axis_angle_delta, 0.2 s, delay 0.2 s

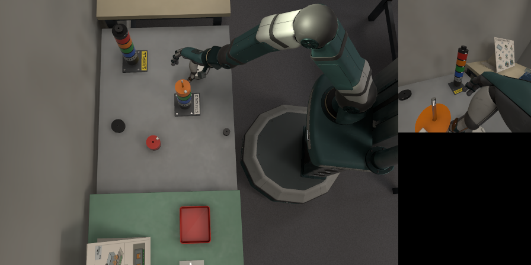R 603 -99 221, 35 33 -88, 69 -72 0, 69, tips 12 4 125, 22 89 126, 4 88 126. Base. Camera 482 402 1478, 3 -22 -98, -99 -11 0

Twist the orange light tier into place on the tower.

position: 2.0 -0.4 -0.5; rotation: 0.23 -0.15 -0.96 0.5; gripper: 6.6; thumb: 0.6 0.3 0.0; index: 0.0 0.0 0.0; middle: 0.0 0.0 0.0
base: 0.0 0.0 0.0
